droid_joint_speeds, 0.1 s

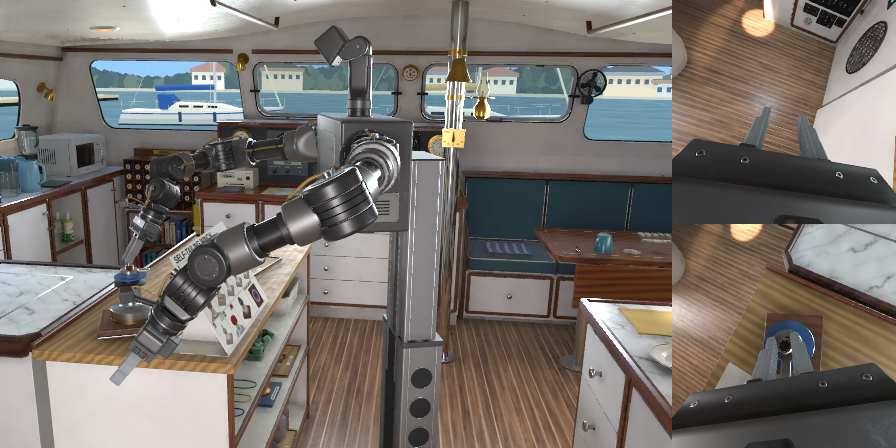R joints 78 32 -86 87 -58 -25 -66, 675 -186 208, 48 20 -85, 37 -93 0, 19. L joints 87 72 -113 97 -25 -12 -81, 592 499 191, 63 -11 -77, -17 -99 0, 37. Torso joints 929. Camera 404 1560 707, -18 -96 -23, -98 18 1

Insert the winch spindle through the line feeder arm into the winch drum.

[-0.03, -0.02, -0.01, -0.06, 0.05, 0.00, -0.05, 0.92, 0.00, 0.00, 0.00, 0.00, 0.00, 0.00, 0.00, 0.66, 0.000]
